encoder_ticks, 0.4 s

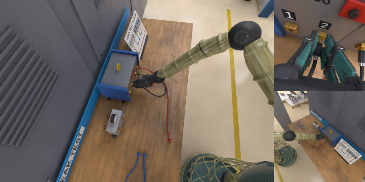R joints 123 39 12 93 11 10 126, 909 -451 82, 70 7 -71, 9 -100 -1, 17. Torso joints 713. Base. Camera 669 46 1066, 20 -40 -89, -94 -33 -6
3447,2488,2186,3111,2171,2162,3480,17,713,0,0,2048

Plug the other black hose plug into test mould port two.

3434,2481,2195,3090,2176,2157,3481,0,713,0,0,2048
